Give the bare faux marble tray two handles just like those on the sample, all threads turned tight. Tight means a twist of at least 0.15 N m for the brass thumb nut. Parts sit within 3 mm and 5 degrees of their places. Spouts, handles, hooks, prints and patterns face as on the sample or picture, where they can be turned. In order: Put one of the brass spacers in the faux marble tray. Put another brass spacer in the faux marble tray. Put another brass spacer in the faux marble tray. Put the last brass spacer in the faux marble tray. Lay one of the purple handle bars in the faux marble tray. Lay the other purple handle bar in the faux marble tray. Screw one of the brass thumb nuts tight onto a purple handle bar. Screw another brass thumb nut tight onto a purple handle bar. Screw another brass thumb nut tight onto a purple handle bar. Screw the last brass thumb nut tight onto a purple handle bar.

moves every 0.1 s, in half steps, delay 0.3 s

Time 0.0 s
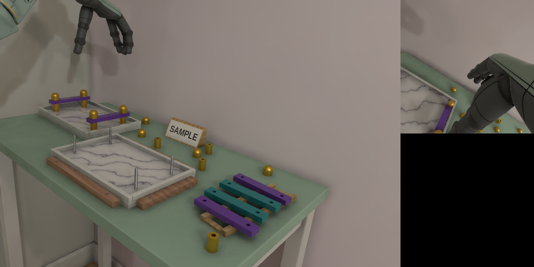C520 R431531498500600500570500572115t519487648i527625649m505626650r484626645e389519404

hold
Rm500498500
Ri497500500m500477498r500488501
Ri495500500m501448482r500451492
Ri493500499m502435455r502429465
Rm502451449r503438437
Rm502478462r503470443
Rm501495484
Rm501498492r500500491
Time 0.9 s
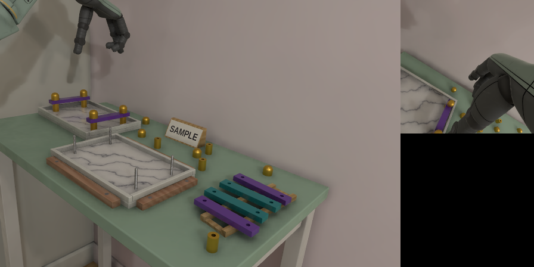C520 R431531498500600500570500572087t519487648i521623649m506564620r484564626e389519404

Ri499500500m500500495r500500498
R506506496500502500500t500503501i500497500
R518516490500504500500t500507501i500494500m500500498
R532532482500508500500t500510501i500491500
R548548471500512500500t500511501i500490500
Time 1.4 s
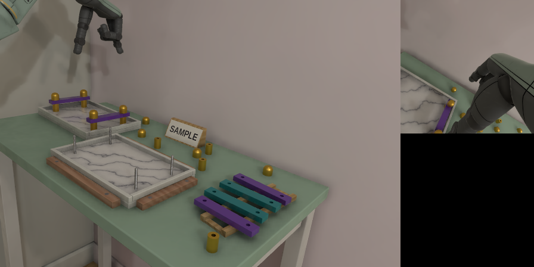C520 R431531498500600500570500572080t520487647i520620650m508553591r486548580e389519404

R559558465500514500500t500511500i500490500
R565564463500516500500t500511500i500489500
R565564463501516498500t500510500i500489500
R565564463501516498500t500510500i500489500
R565564463501516498500t500510500i500489500
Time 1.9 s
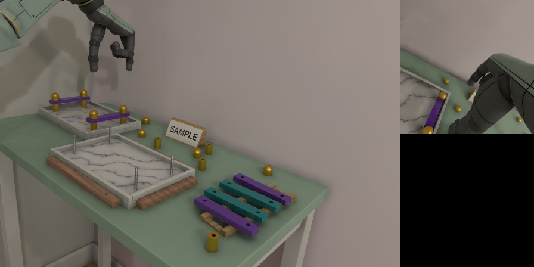C520 R443543491500600500577501564058t520502649i520606650m508552590r486548580e391523398

R564566461500516500500t500510500i500489500
R566566462500516500500t500509500i500495500
R565564463501516498500t500510500i500496500
R562562464501516498500t500501499i500496499r500500499
R557558466501514498500t500505499i501490499m500500497r500500497
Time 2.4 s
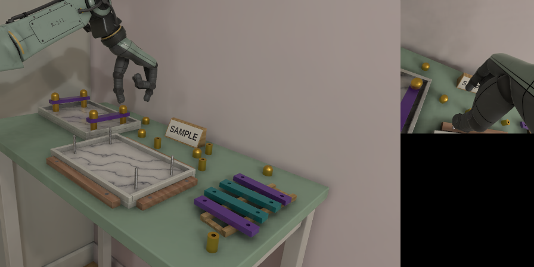C520 R461561480499600500586501552034t520517649i520589650m508552590r486548580e394526391

R547546473501512498500t500501500i500499500m500501500r501500500
R532532482499508497500t500501500m500500501r500500501
R518518490t500502500
R505506498500502500500i499502500
hold
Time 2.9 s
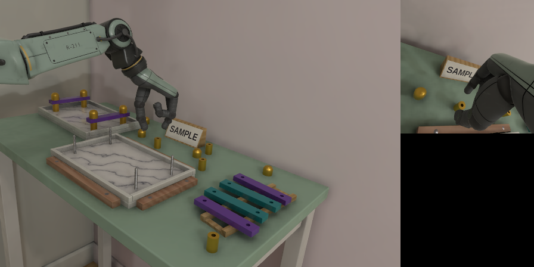C520 R476577471499600500592500540025t520524648i520583650m508553588r487548579e398526387

hold
R499502497t500499500
R498516495t499503500i500496500
R499532493t500506500i501493500
R500534496t499510500i501490500
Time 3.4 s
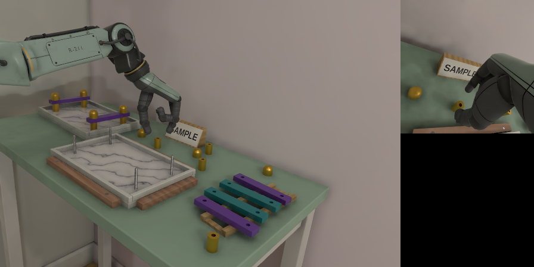C520 R478578471500600500592500539025t520526648i519586650m508552590r486549580e399526387

R499528497t500511500i501489500
R499516497t500510500i501493500
Rt500508500i500495500
R500498500t500502500i500496500
Rt500502499i501494498m500500499r500500499
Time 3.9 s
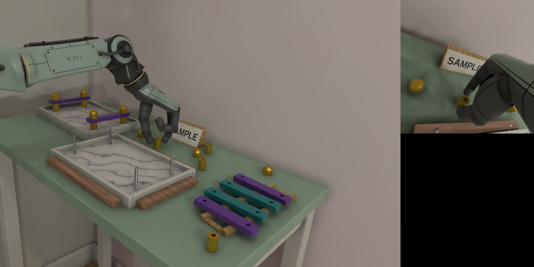C520 R477585470499600500592501539009t519536648i521575650m508552590r486549580e398526386

Rt501507497i502488496m500500496r500500496
R500498500t502513496i503485495
R498482499t502514496i502488496m500500496r500500496
R490466498t502515496i502487496m500500496r500500497
R466454489500496500500m500500496r500500497
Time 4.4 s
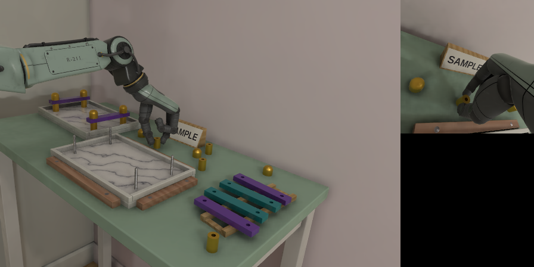C520 R477585470500600500592500539005t519538648i521571650m508552588r486549578e398526386

R440448482500494500500m500500496r500500497
R422448478500492500500m500500496r500501497
R412452476500492500500
R412456476499492502500m500500496r500501497
R422462478499492502500
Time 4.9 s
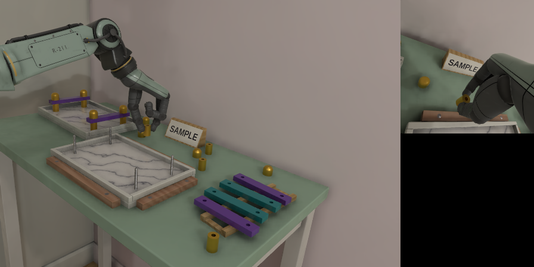C520 R468574467500600500591499542004t519539648i522571650m508553582r486549573e394529382

R442472483499494502500m500501497r500501497
R461482489
R482490496497498501500
Rm500501499r500501499
R500500500
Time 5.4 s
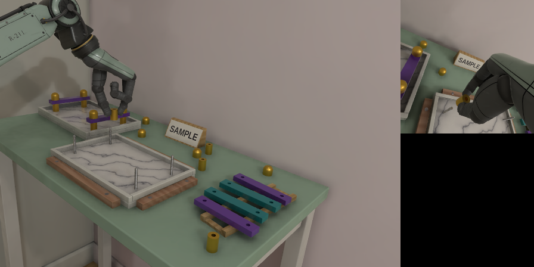C520 R448564461501600501588499547004t519539648i522571650m508553577r486550569e383534372

hold
R500502500
R499514502502500501500
R499526502
R499528502
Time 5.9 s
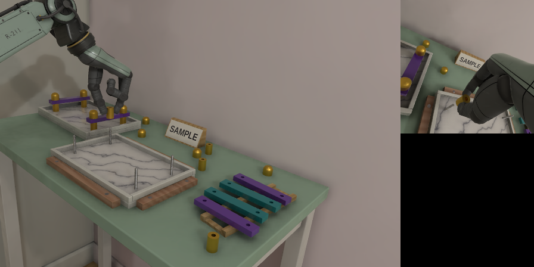C520 R447564461500600500588500548005t519539648i522571650m508554576r486551567e382534372

R499524502501500498500
R500520500
R500516500
hold
hold
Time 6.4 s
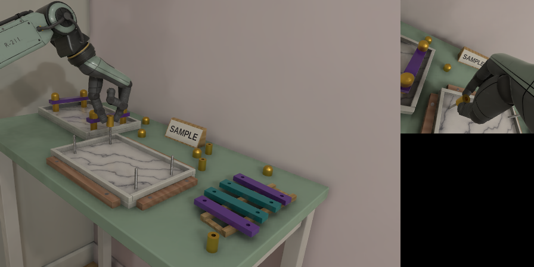C520 R447570461501600501588499548005t519539648i522571650m508554576r486551567e381535370

hold
R500512500
R500528500
R501540498
R500544500
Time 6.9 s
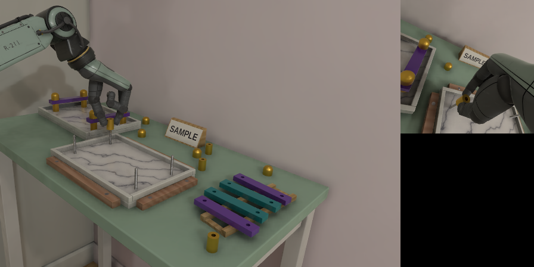C520 R447572461501600501588499548005t519539648i522571650m508554576r486551567e381535370

R498536499
R498522499
R500510500
hold
hold
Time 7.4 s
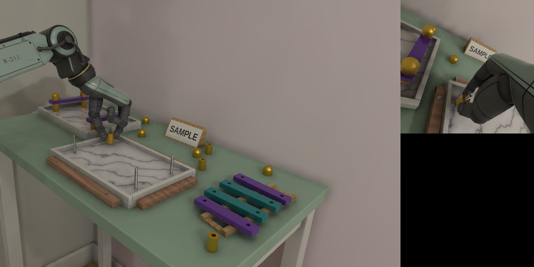C520 R447582461501600500588499548005t519539648i522571650m508554576r486551567e380535368

Rt502507498i501493498
R500502500t500501500i500499500
Rt500499500i500501500
hold
Rt500499500i500501500
R500498500t500499500i500501500
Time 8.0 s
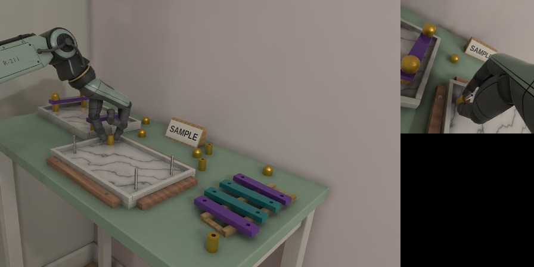C520 R447582461501600501588499548006t520538648i521572650m508554576r486551567e380535368

R500482500t500495500i499505500m500500501r500500501
R502462501t500491500i499510500m500501504r500498506
R504436500t500489500i498512500m500498508r500499506
R513418501t500493500m500498510r500499506
R540422505500506500500m500499505r500499506
R569440507499512502500m499501504r500499506
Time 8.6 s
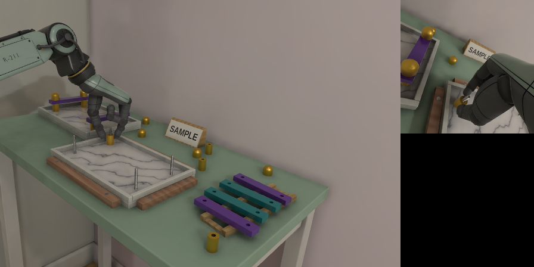C520 R447579461501600501588499548014t519533649i521578650m508555577r486551569e380535368

R589476507499516502500m499500503r500499505
R599506509500516500500m500499504
R601522508498518499500m500500502
R601526508498518499500m500500502
R601528510501516498500
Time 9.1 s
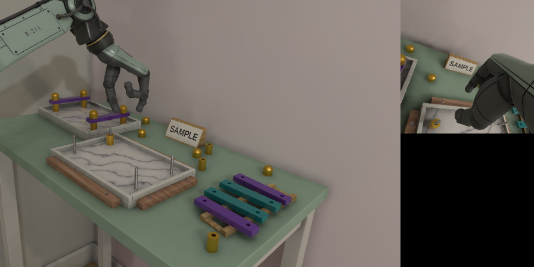C520 R461562462500600501591499541025t519526649i519587650m508553586r486549579e389532378

R601528510501516498500
R597528509501518498500
R593526509501516498500
R584524507501514498500
R574522505501514498500
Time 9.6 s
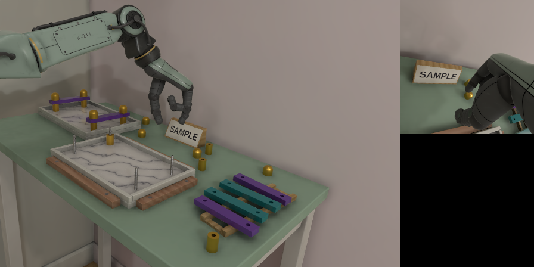C520 R488569465499600500597501526024t519526649i519587650m508552589r486549580e404523389

R561524506501512498500
R541526506501508498500
R521524503501506498500
R506514501
hold
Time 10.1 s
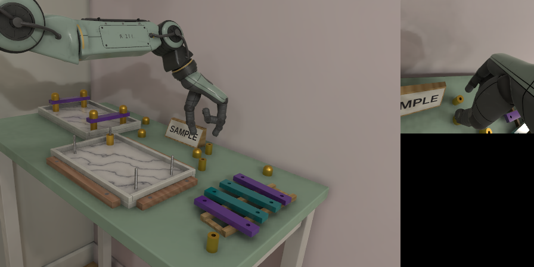C520 R511576466499600500599501512024t519526649i519587650m508552589r486549580e420509399

hold
hold
R500516500501504498500t500502500i500496500
R499532497501508498500t500506500i501493500
R499534497498508499500t500509500i501490500
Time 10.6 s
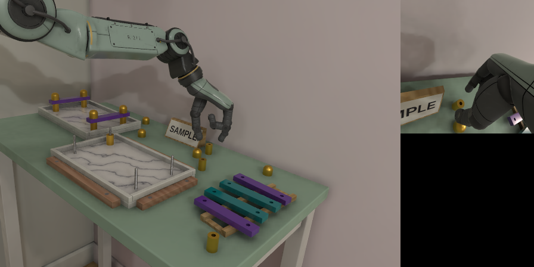C520 R513579467499600500600501510024t519526649i519587650m508552589r486549580e423506401

R501526498t500511500i501489500
R501514498t500510500i500494500
Rt500503500i501494500
Rt500503500i501496500
Rt500501499i501496499
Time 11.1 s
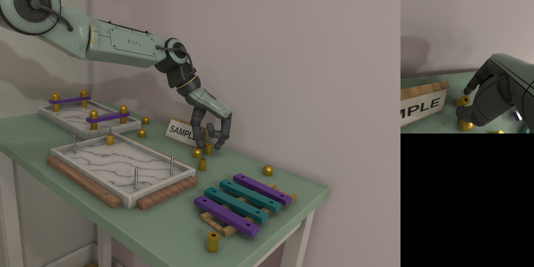C520 R513585466500600499600500505012t519534649i521578650m508552589r486549580e424503403

Rt501508497i501492497m500500497r500500497
R499496502t502514495i502487495m500500496r500500496
R497482501t502515495i502486495
R496466498i502487496m500500496r500500497
R487456494m500500496r500500497
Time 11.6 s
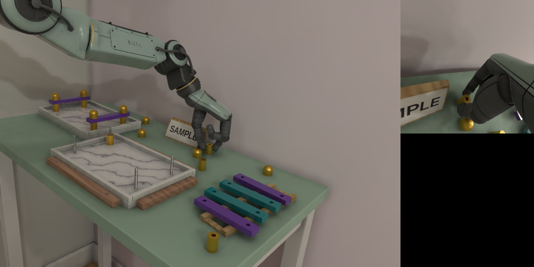C520 R513586466500600500600500505005t519538648i522572650m508552589r486549579e424503403

R475450491502498501500m500500496r500500497
R467452490500494500500t501513497m500500496r500501497
R451464487499492502500m500500496r500501497
R438478483499490502500
R425486477500488500500t502513496m500500497r500501497
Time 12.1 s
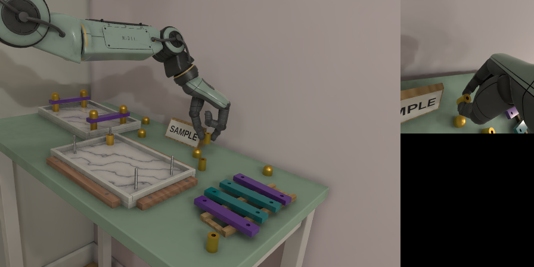C520 R511577465500600500600500506003t520540647i522572650m508553583r486549574e419510399

R413488474500486500500
R404490470499484502500m500501497r500501497
R400492468499484502500
R399492470499484502500
R401492471499484502500
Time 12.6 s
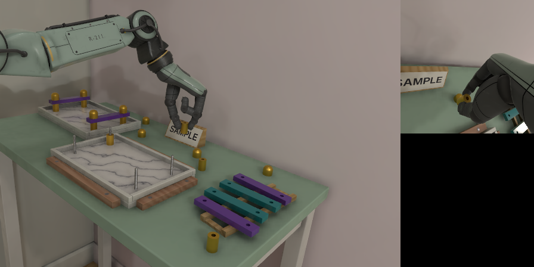C520 R493570460501600501599499516003t519540648i522572650m508553578r486550569e405523388

R401492471499484502500
R401494471499484502500
R402492469497484501500
R402492469498484504500
R403492472498486504500
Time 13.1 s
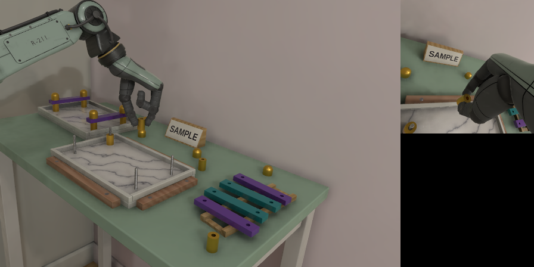C520 R465567452501600501595499530004t519540648i522572650m508554576r486551568e387533372

R407494473499486502500
R420494477499488502500
R444496483499490502500
R467498490499494502500
R486502496
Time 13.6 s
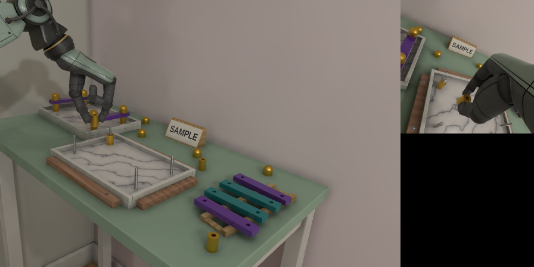C520 R439564444501600500590499543004t519540648i522572650m508554576r486551568e373537356

hold
R500500500
hold
R497504501
R497518503501498498500
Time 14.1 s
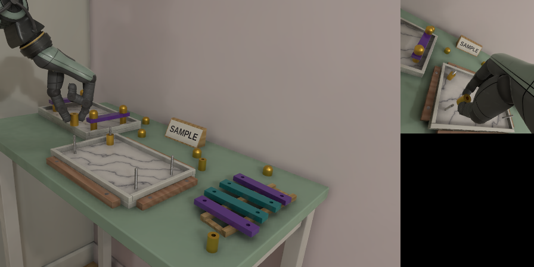C520 R430564441500600500588500548004t519540648i522572650m508554576r486551568e370537351

R494528504501498494500t503513496r500501500
R494528504
R497522503
R500518500501500498500
R500512500
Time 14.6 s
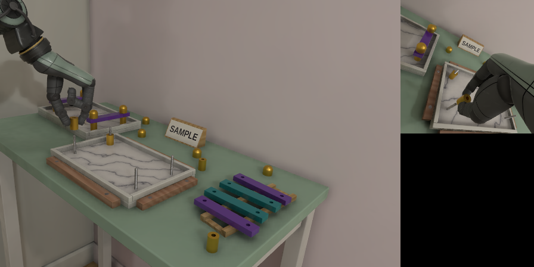C520 R430567442502600500588498548004t520540648i522572650m508554576r486551568e369537349

R500506500
hold
hold
R500512500
R500526500
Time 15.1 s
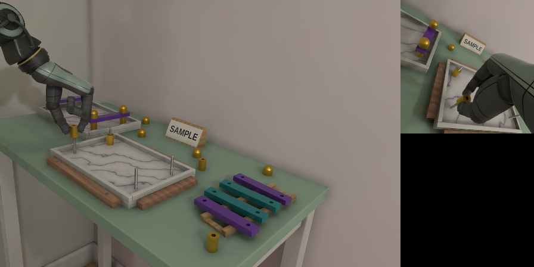C520 R429572442504600500588497548004t520540648i522572650m508554576r486552568e368537347

R500538500
R500542500
R498536499
R498524499
R500510500
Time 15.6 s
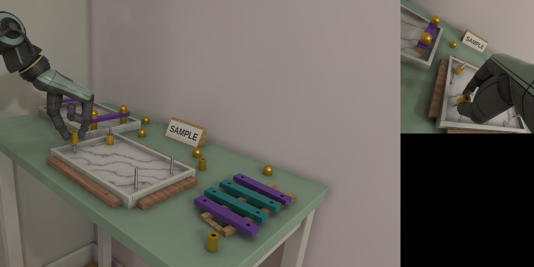C520 R430577442504600500587497548004t520540648i522572650m508554576r486552568e368537346

hold
hold
R500500500t501509498i501489497
R500502500t500503499i500496499
Rt500499500i500501500
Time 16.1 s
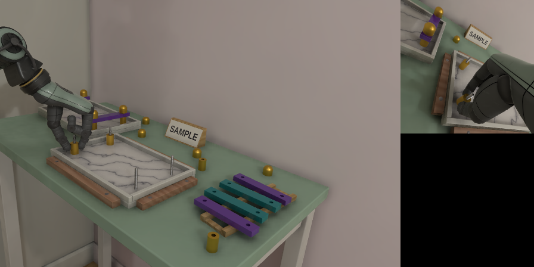C520 R429583442504600500587497548004t520540648i522572650m508554576r486552568e368537345

hold
Rt500499500i500501500
R500496500i500501500
R500482500t501497500i500503500
R502464501t500493500i499507499m500499503r500499503
R509440500t500490500i499510499m500500505r500499506
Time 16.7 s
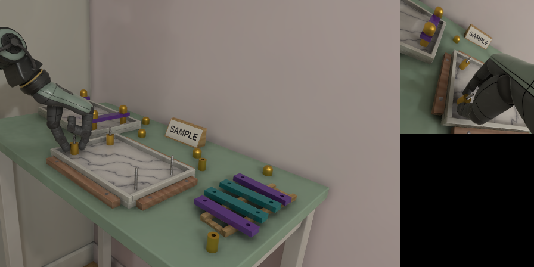C520 R429583442504600500588497548007t520538648i521574650m508554576r486552568e368537345

R524422500500502500500t499491500i498509500m500497507r500499506
R551432499499512502500m500499509r500499507
R578452498499520502500m500500508r500499506
R595480499499524502500m500502505r500498505
R601502500499526502500m500500503
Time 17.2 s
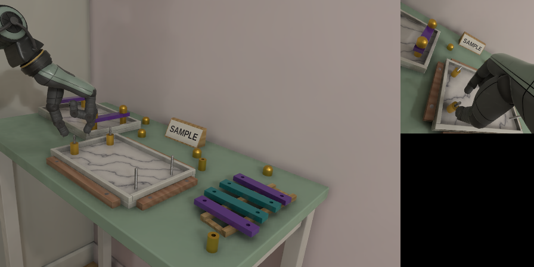C520 R432570442504600501588496548020t520529648i520584650m508553580r486551573e369537348

R602512498500526500500m500500502
R602514498499526497500r500500501
R602516498498526499500
R602516498500526500500
R604516499501524498500
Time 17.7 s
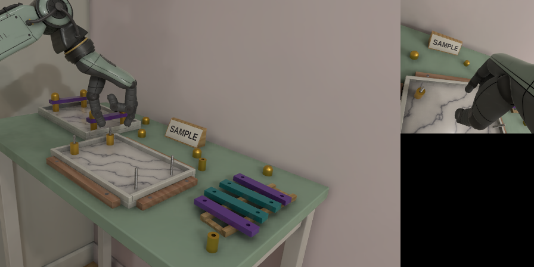C520 R457565441501600500596499527023t520527648i519586650m508552589r486548579e379536363

R604516499501524498500
R602514498500526500500
R600516497500526500500
R593524498501524498500
R580532499501522498500
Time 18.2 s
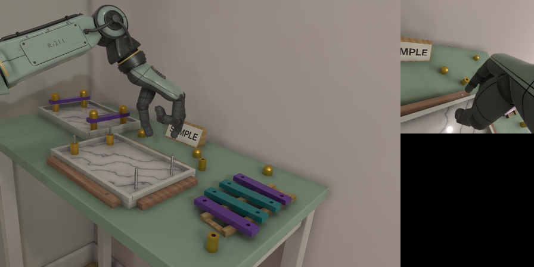C520 R485569440500600500600500504024t520526648i519586650m508552589r486549580e395531376

R550534501501518498500
R522532501501512498500
R504520500
hold
hold
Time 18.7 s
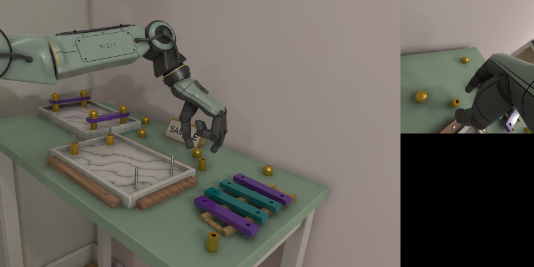C520 R508576440499600500598501482024t520526648i519586650m508552589r486549580e412521385

R499502502
hold
R500504500i500497500
R499516502t500504501i501494500
R499530502t500508501i501491500
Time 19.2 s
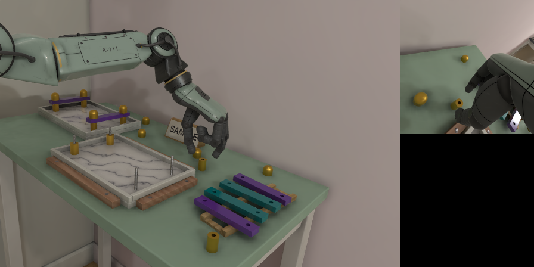C520 R509579440500600500598500480024t520526648i519586650m508552589r486549580e412521386

R499532502t500511500i501489500
R500526500t500512500i501489500
R500514500t500505500i501494500
Rt500504500i501496500
Rt500504498i501494498r500500499
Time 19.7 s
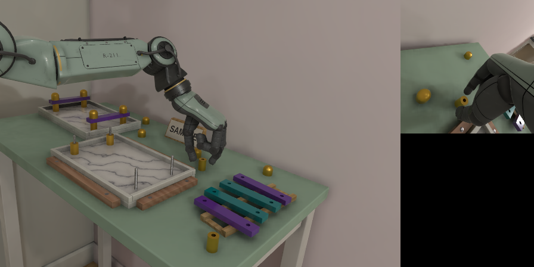C520 R508584440500600500598500480013t520533649i520578650m508552589r486549580e412520386

Rt501510496i502489496m500500497r500500496
Rt501514495i502485494m500500496
R500496500i502486495r500500496
R497484497t502515496m500500496r500500497
R493468492t503512497i502489497m500500496r500500497
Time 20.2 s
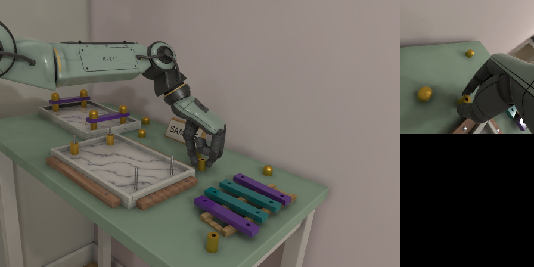C520 R508586440500600500598500480005t519538649i522571650m508552589r486549579e412520386

R485456484500496500500t503508498i501494498m500500496r500500497
R478448477498488499500t503507499i501494499m500500496r500501497
R475454473499478502500t502508498i501492498m500500496r500501497
R475466473499470502500t501510497i501490497r500501497
R474474471500466500500t501511496i501488496m500500497r500501497
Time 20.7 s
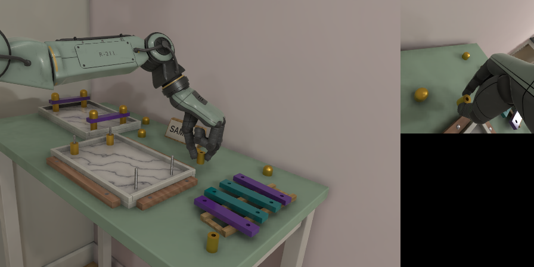C520 R507580438500600500598500481004t519538648i522571650m508552582r486549573e410523384

R470476469500466500500t502513496i502487495m500501497
R468476468500466500500t502515496i502486495r500501498
R467476470500466500500r500501499
R472478470499468502500
R475480473499472502500
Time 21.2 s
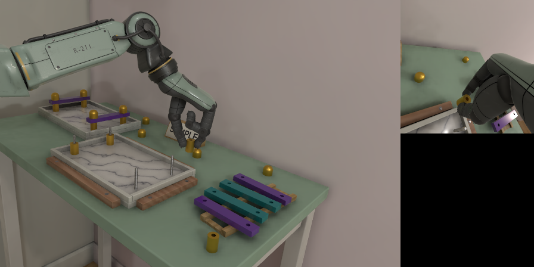C520 R499570431500600500600500509004t519538648i521571650m508553577r486550569e401529373

R482486481499478502500
R488492488499486502500
hold
hold
hold
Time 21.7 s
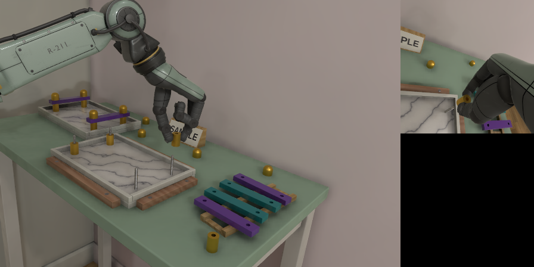C520 R492564423500600500593500536004t519539648i521571650m508554576r486551568e395533365

R500500500
R500502500
R499512502501498498500
R498524504
R496528505501500498500
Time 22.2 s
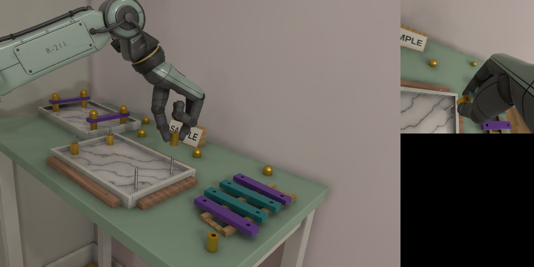C520 R491564423500600500592500538004t519539648i521571650m508554576r486551568e395533365

R496526505502500496500t503512497i502489497
R499522502t503508498i501494498m500501499
R500516500t502506499i500495499
R500520500m500500501
R500530500i501494498
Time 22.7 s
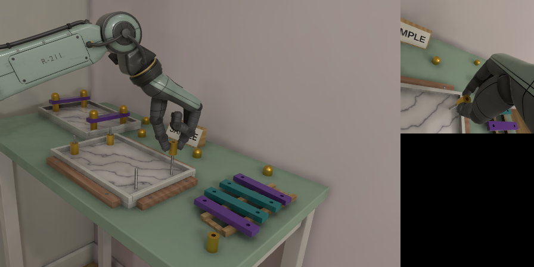C520 R491570424502600500592498539005t520539648i521571650m508554576r486551568e392534364

R500538500r500500501
R500544500
R500536500
R500524500
R500512500
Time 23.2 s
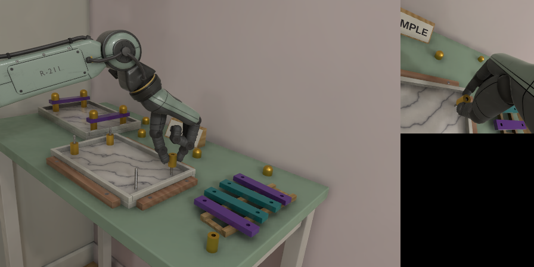C520 R491578424502600500592498539006t521538649i521572650m508554577r486551568e391534363

hold
Rt501507498
Rt501506498
Rt500505499i500496499
Rt500501500i500498500
